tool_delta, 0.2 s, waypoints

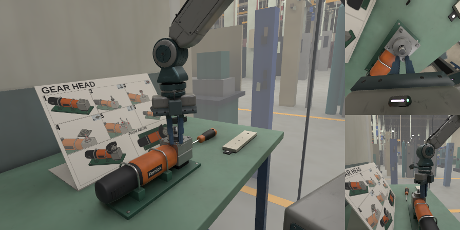R -3 208 535, 0 100 0, 100 0 8, 14. Base. Camera 313, -1 25 97, 100 6 0

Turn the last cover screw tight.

R487491499500501501498 B500500497
